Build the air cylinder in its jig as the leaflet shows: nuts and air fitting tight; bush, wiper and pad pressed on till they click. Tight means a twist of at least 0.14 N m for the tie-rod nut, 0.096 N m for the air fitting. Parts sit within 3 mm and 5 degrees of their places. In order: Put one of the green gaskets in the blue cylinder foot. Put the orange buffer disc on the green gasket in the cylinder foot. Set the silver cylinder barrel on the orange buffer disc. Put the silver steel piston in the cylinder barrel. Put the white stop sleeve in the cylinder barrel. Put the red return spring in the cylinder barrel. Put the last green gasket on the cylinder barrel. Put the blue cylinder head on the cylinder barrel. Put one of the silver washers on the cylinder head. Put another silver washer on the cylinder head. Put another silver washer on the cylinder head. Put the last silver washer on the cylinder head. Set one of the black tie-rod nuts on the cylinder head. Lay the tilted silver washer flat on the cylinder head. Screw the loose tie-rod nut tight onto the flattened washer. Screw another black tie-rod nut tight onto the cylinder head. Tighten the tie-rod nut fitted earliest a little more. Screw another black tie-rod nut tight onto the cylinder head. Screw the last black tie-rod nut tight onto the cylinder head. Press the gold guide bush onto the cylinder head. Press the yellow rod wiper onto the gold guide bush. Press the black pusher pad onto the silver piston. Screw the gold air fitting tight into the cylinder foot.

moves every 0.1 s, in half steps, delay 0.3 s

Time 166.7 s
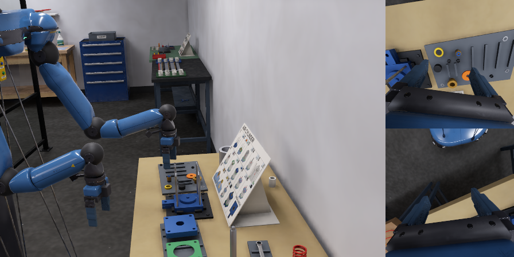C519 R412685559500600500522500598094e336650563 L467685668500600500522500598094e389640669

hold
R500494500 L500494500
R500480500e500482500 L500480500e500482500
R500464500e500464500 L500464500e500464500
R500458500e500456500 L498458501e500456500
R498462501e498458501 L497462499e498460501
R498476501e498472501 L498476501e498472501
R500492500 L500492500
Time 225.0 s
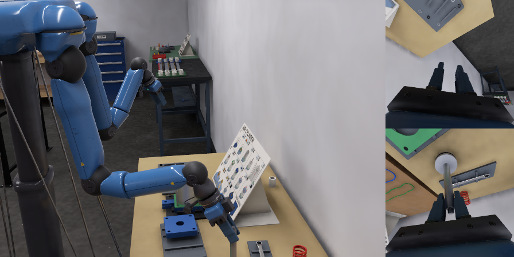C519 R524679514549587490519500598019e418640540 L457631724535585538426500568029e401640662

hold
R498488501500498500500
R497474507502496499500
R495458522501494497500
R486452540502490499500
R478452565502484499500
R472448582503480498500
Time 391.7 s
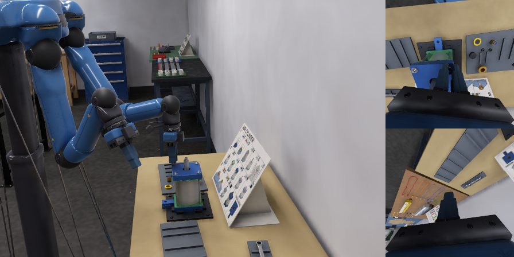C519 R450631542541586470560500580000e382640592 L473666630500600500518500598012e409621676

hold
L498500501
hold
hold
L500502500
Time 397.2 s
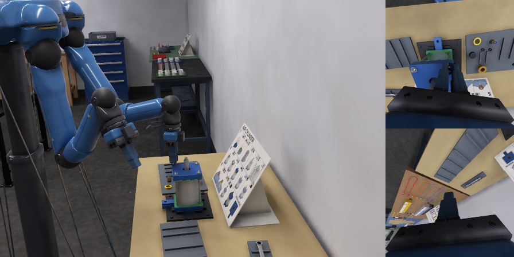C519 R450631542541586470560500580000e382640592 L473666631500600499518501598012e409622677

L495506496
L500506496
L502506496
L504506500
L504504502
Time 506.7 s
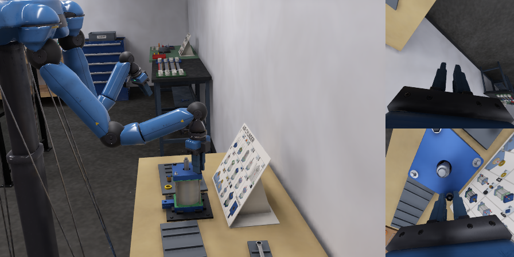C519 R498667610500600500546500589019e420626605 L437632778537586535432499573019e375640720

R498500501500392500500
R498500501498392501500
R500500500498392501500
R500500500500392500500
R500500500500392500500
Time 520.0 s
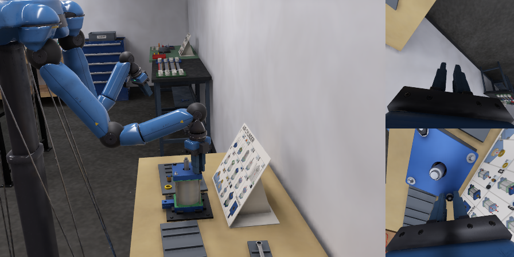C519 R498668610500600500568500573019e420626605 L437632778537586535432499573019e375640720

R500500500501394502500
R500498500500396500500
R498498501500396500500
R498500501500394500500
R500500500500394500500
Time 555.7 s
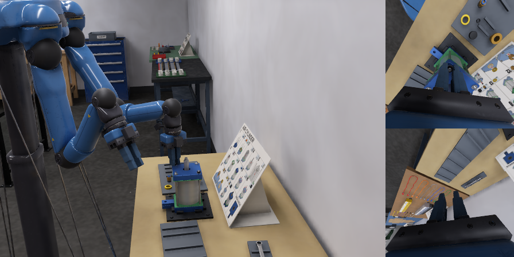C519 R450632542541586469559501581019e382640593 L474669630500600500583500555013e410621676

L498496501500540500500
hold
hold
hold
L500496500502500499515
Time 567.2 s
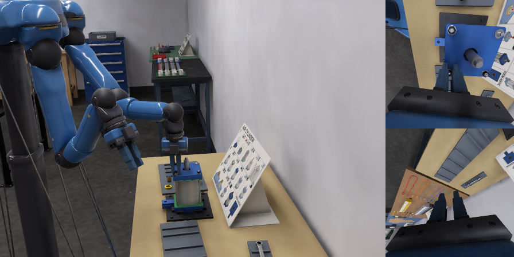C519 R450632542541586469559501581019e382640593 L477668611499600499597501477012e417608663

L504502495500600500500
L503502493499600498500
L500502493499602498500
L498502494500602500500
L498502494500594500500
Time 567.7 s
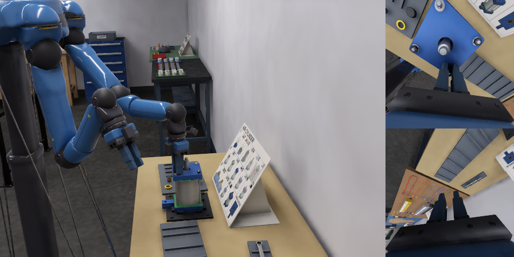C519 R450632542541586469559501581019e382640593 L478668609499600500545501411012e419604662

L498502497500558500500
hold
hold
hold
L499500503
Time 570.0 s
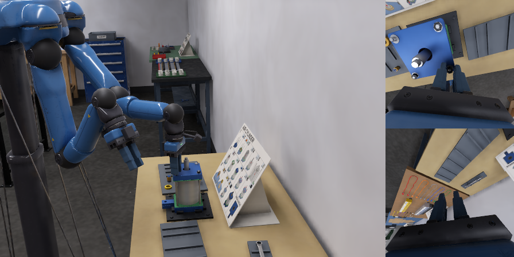C519 R450632542541586469559501581019e382640593 L476668608500600500478500402019e417607662

L500500500500396500500
L500500500500398500500
L500500500500398500500
L500500500500398500500
L498498501500398500500
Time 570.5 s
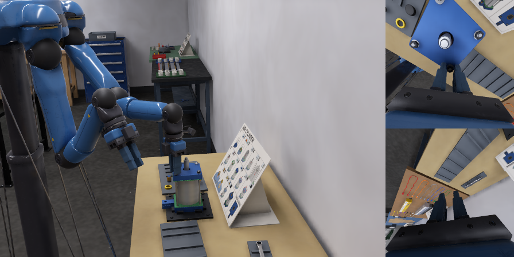C519 R450632542541586469559501581019e382640593 L476667608500600500560500420019e417607662

L498498501500396500500
L500500500500396500500
L500500500500398500500
L500500500500398500500
L500500500500398500500
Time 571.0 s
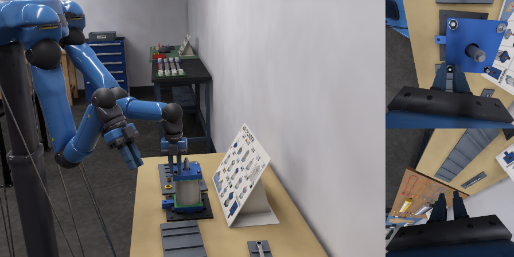C519 R450632542541586469559501581019e382640593 L476668608500600500599500515019e416607662

L500498500500398500500
L500498500500398500500
L500500500498398501500
L500500500498396501500
L498498501500396500500
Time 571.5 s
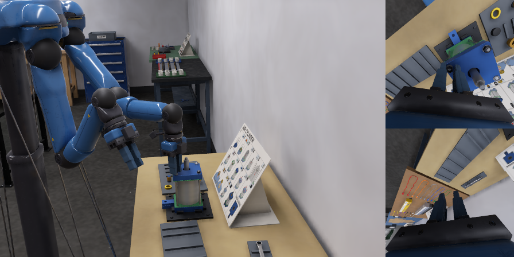C519 R450632542541586469559501581019e382640593 L476667608500600501543499590019e417606662

L500498500500398500500
L500500500500398500500
L500500500500398500500
L500500500500398500500
L500498500500398500500
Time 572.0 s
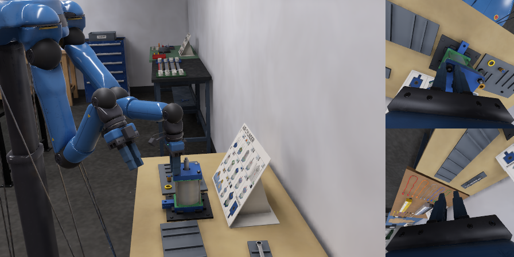C519 R450632542541586469559501581019e382640593 L476667608500600500457500590019e417607662

L500498500500398500500
L498500501500396500500
L498500501500398500500
L500500500500406500500
L500500500500442500500
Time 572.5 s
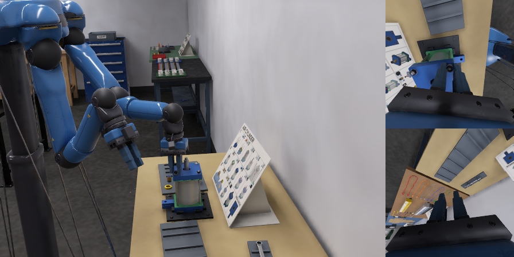C519 R450632542541586469559501581019e382640593 L476667608500600500401500515019e417606662

L500498500500480500500
hold
hold
L500500500500500500490
hold
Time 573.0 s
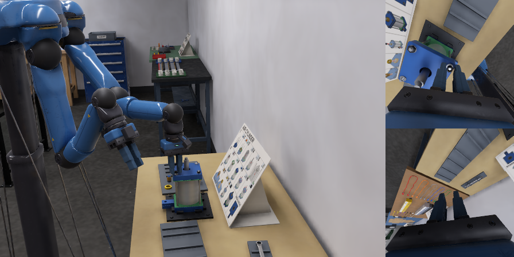C519 R450632542541586469559501581019e382640593 L476667608500600500408500460019e417606662

hold
hold
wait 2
L498500501502508499495
L498500501502544499500
L500500500500582500500
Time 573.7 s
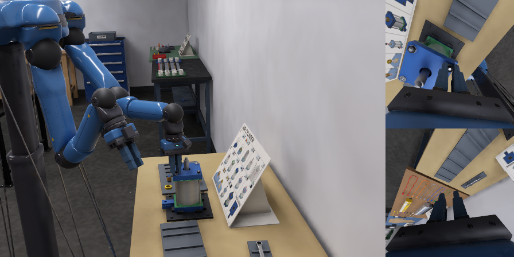C519 R450632542541586469559501581019e382640593 L476668608499600500408499460013e417606662

L500500500498598501500
L500500500500602500500
L498500501500602500500
L498500501500602500500
L498500501500602500500
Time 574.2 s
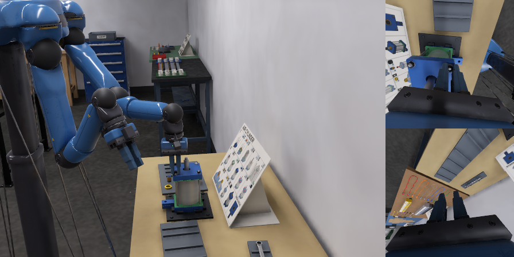C519 R450632542541586469559501581019e382640593 L476668608500600500401500511012e417606662

L498500501500602500500
L498500501500602500500
L498500501500602500500
L498500501501602502500
L497500502501602502500
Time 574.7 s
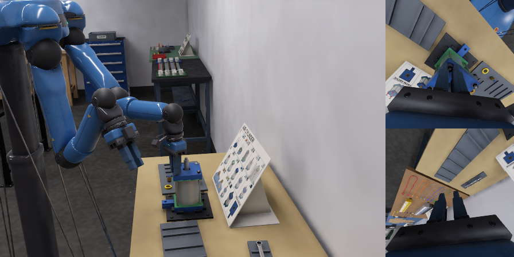C519 R450632542541586469559501581019e382640593 L476668608500600500462500593012e417607662

L497500502500602500500
L497500502500602500500
L497500502500602500500
L497500502500602500500
L498500504502602499500
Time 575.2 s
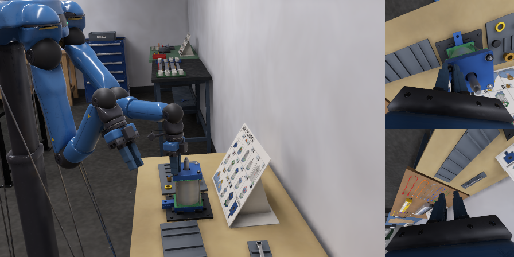C519 R450632542541586469559501581019e382640593 L476668608500600500556500583012e417607662

L498500504502602499500
L498500504503602501500
L499500503503602501500
L499500503500602500500
L499500503500602500500
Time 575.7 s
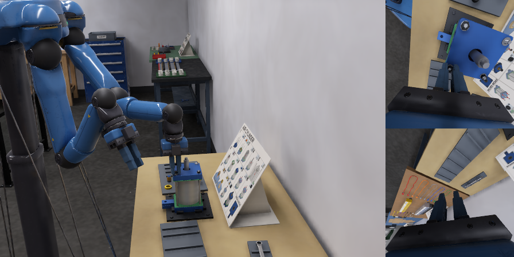C519 R450632542541586469559501580019e382640593 L476668608500600500599500510012e417607662

L499500503500602500500
L499500503500602500500
L499500503500604500500
L499500503500602500500
L501500502500602500500
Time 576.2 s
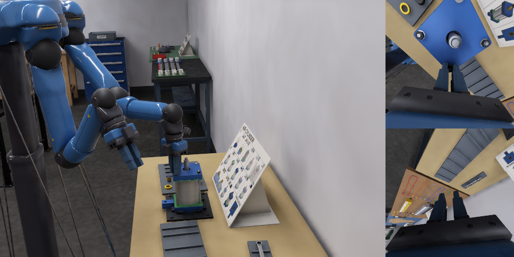C519 R450632542541586469559501581019e382640593 L476668608500600500564500423012e417607662

L501500502500596500515
L501500502500560500507
hold
hold
hold
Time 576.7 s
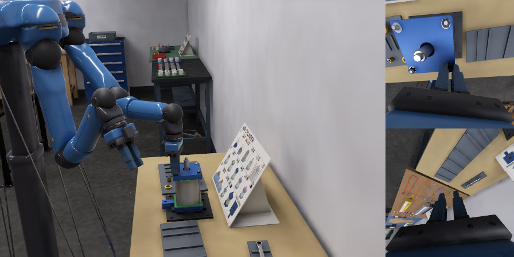C519 R450632542541586469559501581019e382640593 L476668608500600500469500405012e417606662

hold
L500498500500492500500
L499498498500456500500
L499500498500416500500
L498500501500398500500
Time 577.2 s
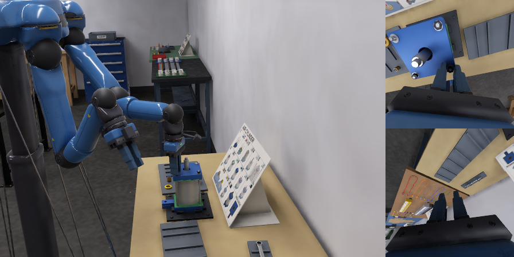C519 R450632542541586469559501581019e382640593 L476668608500600500466500406019e417606662

L498498501500394500500
L500498500500394500500
L500500500502396499500
L500500500502396499500
L500500500500394500500
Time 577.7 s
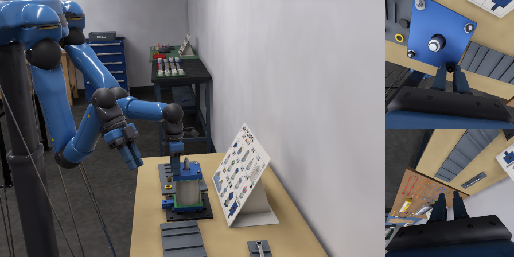C519 R450632542541586469559501581019e382640593 L476668608500600500538500407019e417607662

L500500500500394500500
L500500500500394500500
L500498500500394500500
L498498501500394500500
L498498501500394500500
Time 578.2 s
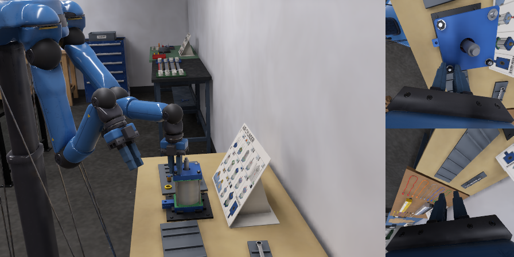C519 R450632542541586469559501581019e382640593 L476668608500600500598500482019e417606662

L500500500500396500500
L500500500500396500500
L500500500500394500500
L500500500500394500500
L500498500500394500500
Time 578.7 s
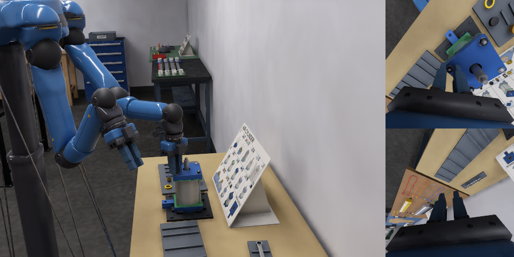C519 R450632542541586469559501581019e382640593 L476668608500600500560500580019e417606662

L498498501500394500500
L498500501499394498500
L500500500499396498500
L500500500500396500500
L500500500500394500500
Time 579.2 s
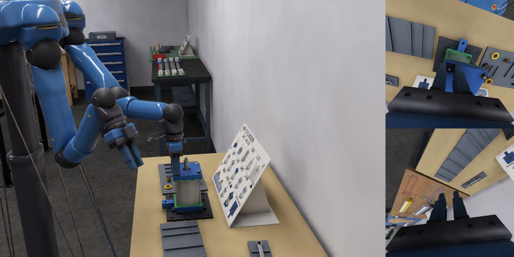C519 R450632542541586469559501581019e382640593 L476668608500600500464500593019e417607662

L500500500500394500500
L500498500500396500500
L500498500500402500500
L500500500500438500500
hold
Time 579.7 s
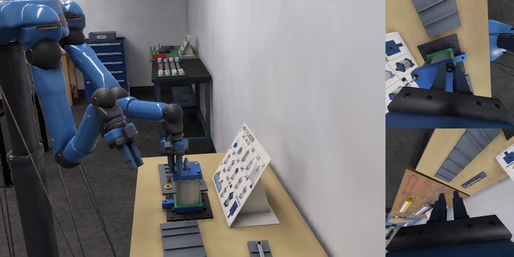C519 R450632542541586469559501581019e382640593 L476668608500600500402500520019e417606662

hold
L498498501500500500500
hold
hold
L500500500500500500489
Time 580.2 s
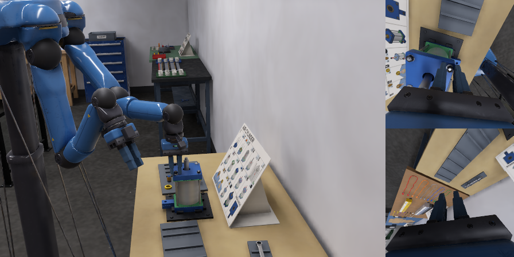C519 R450632542541586469559501581019e382640593 L476668608500600500401500483019e417606662

hold
hold
hold
L500498500500508500500
L500500500500546500500
L500500500500584500500
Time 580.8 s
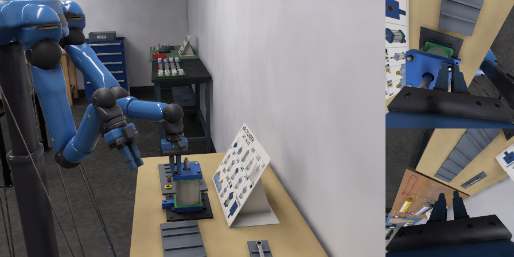C519 R450632542541586469559501581019e382640593 L476668608500600500402500483012e417606662

L500500500500602500500
L498500501500606500500
L498500501500606500500
L498500501500604500500
L498500501500604500500
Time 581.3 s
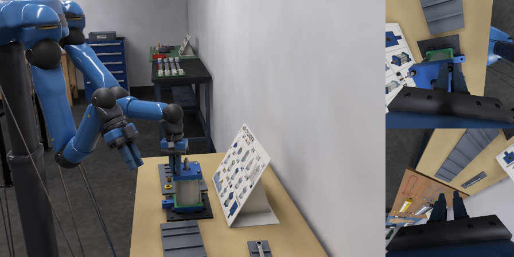C519 R450632542541586469559501581019e382640593 L476668608500600500411500545012e417607662

L498500501500606500500
L498500501501606502500
L498500501501606502500
L497500502500606500500
L497500502500606500500
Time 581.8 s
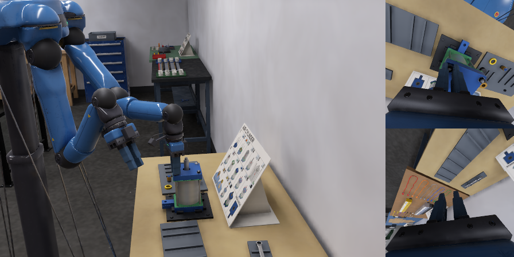C519 R450632542541586469559501581019e382640593 L476668608500600500490500599012e417606662

L497500502501606502500
L497500502501604502500
L498500504500604500500
L498500504500606500500
L498500504500606500500
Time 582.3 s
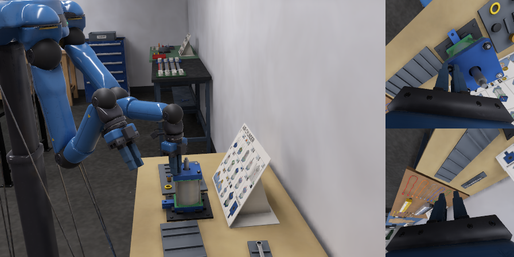C519 R450632542541586469559501581019e382640593 L476668608500600500572500569012e417607662

L499500503502606499500
L499500503502604499500
L499500503500604500500
L499500503500606500500
L499500503500606500500
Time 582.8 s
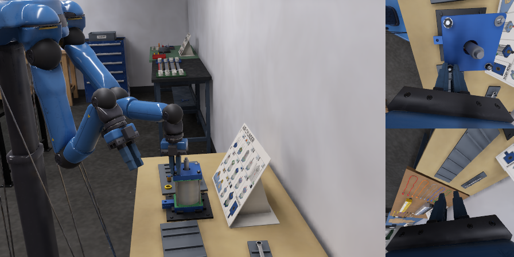C519 R450632542541586469559501581019e382640593 L476668608500600500597500476012e417607662

L499500503502604499500
L499500503502606499500
L501500502500606500500
L501500502500598500515
L501500502500560500507
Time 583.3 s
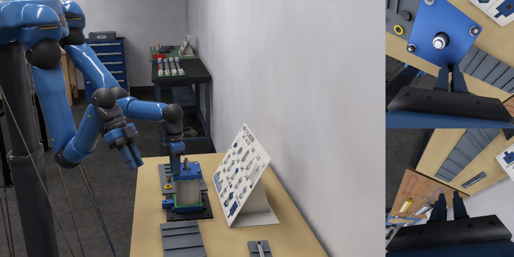C519 R450632542541586469559501581019e382640593 L476668608500600500532500405012e417607662

L501500502500520500500
hold
L500498500500492500500
L499498498500456500500
L499498498500416500500
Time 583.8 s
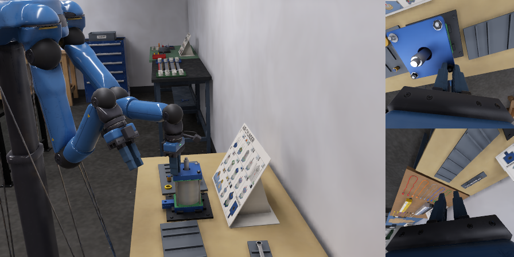C519 R450632542541586469559501581019e382640593 L476668608500600500466500406022e417607662

L500500500500398500500
L500500500500394500500
L498500501500394500500
L498498501500394500500
L500498500500396500500
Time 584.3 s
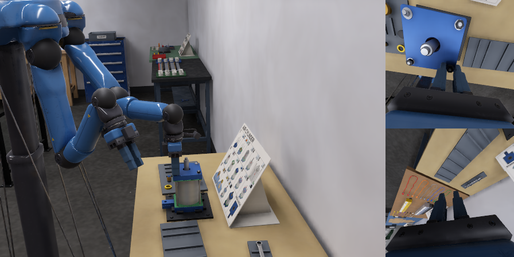C519 R450632542541586469559501581019e382640593 L476668608500600500528500404019e417606662

L500500500500396500500
L500500500500394500500
L500500500500394500500
L500500500500394500500
L498500501500394500500
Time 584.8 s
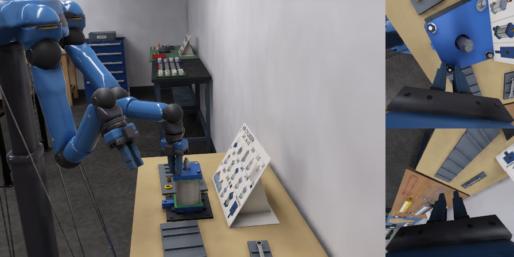C519 R450632542541586469559501581019e382640593 L476668608500600500596500472019e417607662

L498498501500396500500
L500498500500396500500
L500500500500394500500
L500500500500394500500
L500500500500394500500
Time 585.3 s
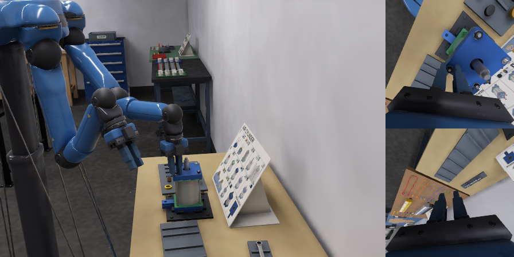C519 R450632542541586469559501581019e382640593 L476668608500600500575500566019e417607662

L500498500500396500500
L500498500498396501500
L500500500498394501500
L498500501500394500500
L498498501500394500500
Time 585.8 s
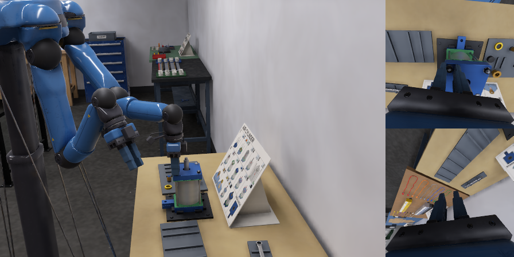C519 R450632542541586469559501581019e382640593 L476668608500600501494499600019e417606662

L500500500500394500500
L500500500500396500500
L500500500500396500500
L500500500500402500500
L500498500500438500500
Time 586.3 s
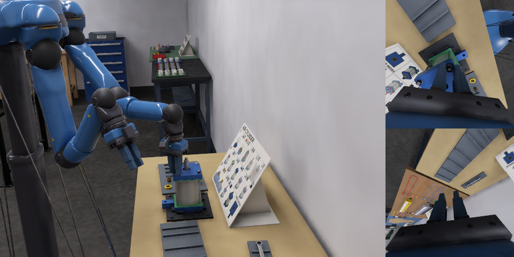C519 R450632542541586469559501581019e382640593 L476668608500600500412500548019e417606662

hold
hold
L498500501500500500500
hold
L500500500500500500489
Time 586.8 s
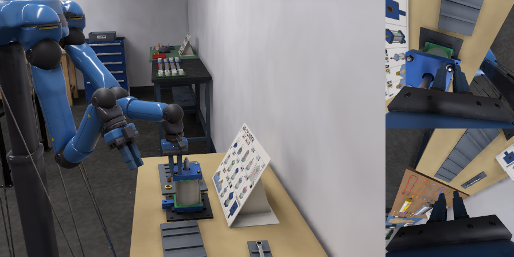C519 R450632542541586469559501581019e382640593 L476668608500600500401500483019e417606662

hold
hold
hold
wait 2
L500498500500508500500
L500498500500544500500
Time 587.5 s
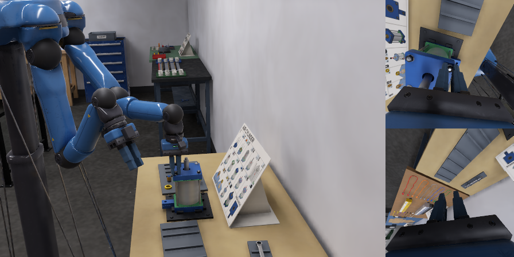C519 R450632542541586469559501581019e382640593 L476668608500600500401500483012e417607662

L500500500500584500500
L500500500500602500500
L498500501500606500500
L498500501500606500500
L498500501500604500500
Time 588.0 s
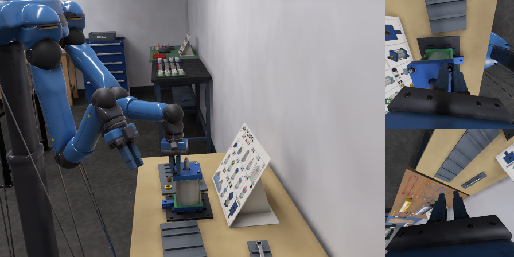C519 R450632542541586469559501581019e382640593 L476668608500600500406500535012e417606662

L498500501500604500500
L498500501500606500500
L498500501500606500500
L498500501500606500500
L498500501500606500500
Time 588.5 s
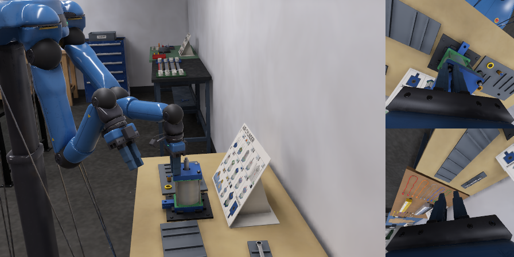C519 R450632542541586469559501581019e382640593 L476668608500600500480500598012e417606662

L497500502500604500500
L497500502500604500500
L497500502500606500500
L498500504500606500500
L498500504502606499500
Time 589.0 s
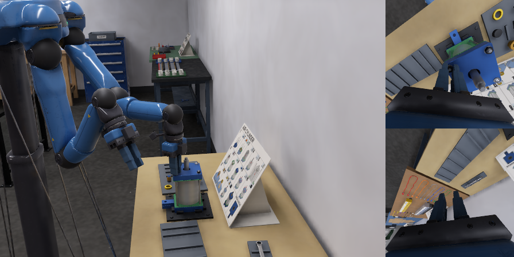C519 R450632542541586469559501581019e382640593 L476668608500600500564500577012e417607662

L499500503502606499500
L499500503503604501500
L499500503500604500500
L499500503500606500500
L499500503500606500500
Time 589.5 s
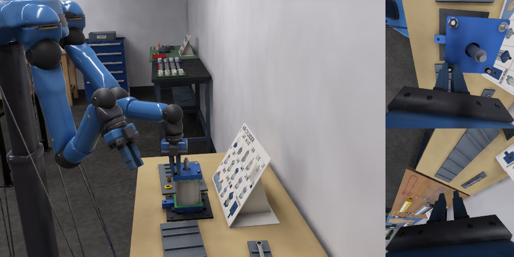C519 R450632542541586469559501581019e382640593 L476668608500600500599500486012e417607662

L499500503502606499500
L499500503502606499500
L499500503500604500500
L501500502500604500500
L501500502500598500515
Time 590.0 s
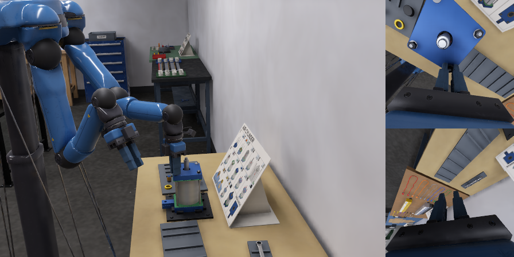C519 R450632542541586469559501581019e382640593 L476668608500600500531500405012e417607662

L501500502500560500507
L501500502500522500500
hold
hold
hold
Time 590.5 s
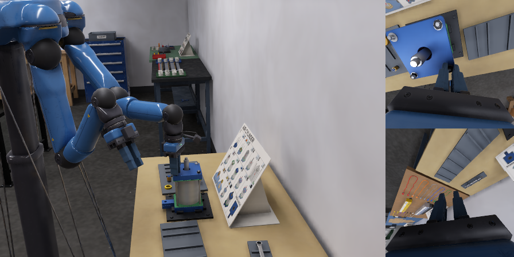C519 R450632542541586469559501581019e382640593 L476669608500600500465500406018e417607662

L497498499500492500500
L497498499500454500500
L500500500500414500500
L500500500500398500500
L500498500500396500500
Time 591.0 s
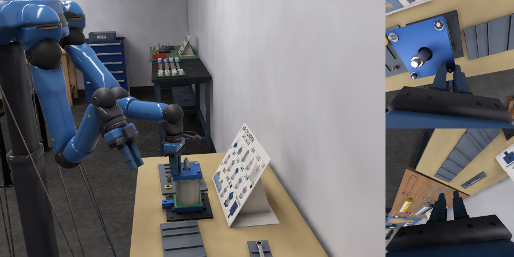C519 R450632542541586469559501581019e382640593 L476668608500600500480500402019e417607662

L500498500500394500500
L500500500500394500500
L500500500500396500500
L498500501500396500500
L500498500500394500500
